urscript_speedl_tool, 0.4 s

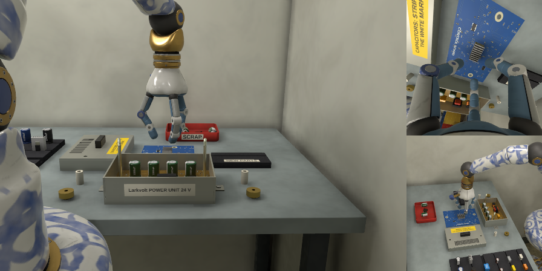R -77 208 770, 0 100 -1, 100 0 -9, 46, tips 0 -31 146, 27 16 146, -27 16 146. Base. Camera 274, 0 26 96, 100 -2 0

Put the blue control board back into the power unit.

speedl(in_tool([0.039, 0.005, 0.039, 0.00, -0.01, -0.30]), a=5)
rq_move(172)
set_thumb([0.000, 0.000, 0.000])
set_index([0.000, 0.000, 0.000])
set_middle([0.000, 0.000, 0.000])
set_base([0.000, 0.000, 0.000])
